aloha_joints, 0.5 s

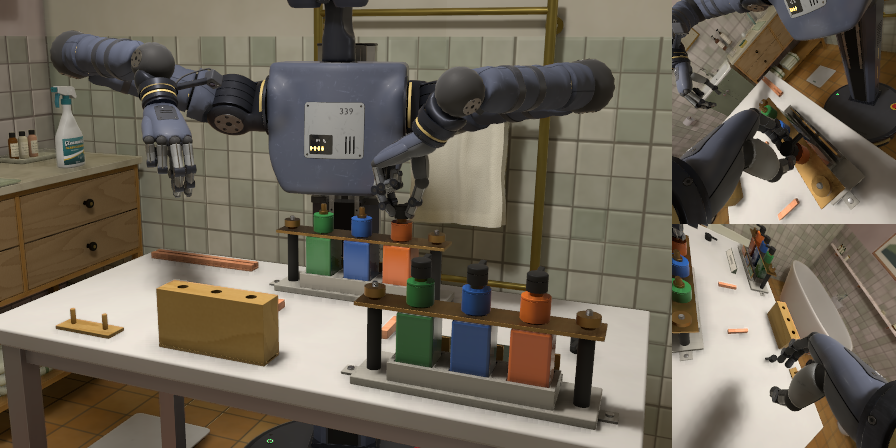R joints 136 64 -124 124 92 -53 29, 471 -211 1042, 0 0 -100, 86 51 0, 39, tips 15 20 124, 24 73 125, 6 74 126, -10 41 66, -22 39 60. L joints 106 49 -100 98 136 -78 -74, 450 156 1010, -1 0 -100, 48 88 -1, 15, tips 16 -31 123, 24 -63 126, 6 -59 124, -9 -41 57, -21 -40 52. Torso joints 642. Base. Camera 1655 211 1277, -96 -13 -24, -13 99 0
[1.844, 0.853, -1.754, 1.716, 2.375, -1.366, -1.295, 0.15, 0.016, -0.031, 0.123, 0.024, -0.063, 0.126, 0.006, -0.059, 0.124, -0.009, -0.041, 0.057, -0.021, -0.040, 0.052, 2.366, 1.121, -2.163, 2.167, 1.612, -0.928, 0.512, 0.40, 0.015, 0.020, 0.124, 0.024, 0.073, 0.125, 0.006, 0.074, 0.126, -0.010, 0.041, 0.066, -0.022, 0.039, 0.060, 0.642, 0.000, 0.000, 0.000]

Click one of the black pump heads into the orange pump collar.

[1.844, 0.852, -1.754, 1.716, 2.374, -1.367, -1.296, 0.20, 0.016, -0.029, 0.123, 0.024, -0.066, 0.126, 0.006, -0.062, 0.124, -0.009, -0.041, 0.057, -0.021, -0.041, 0.051, 2.366, 1.121, -2.162, 2.167, 1.612, -0.928, 0.512, 0.41, 0.015, 0.020, 0.124, 0.024, 0.073, 0.125, 0.006, 0.074, 0.126, -0.010, 0.040, 0.066, -0.021, 0.039, 0.059, 0.642, 0.000, 0.000, 0.000]
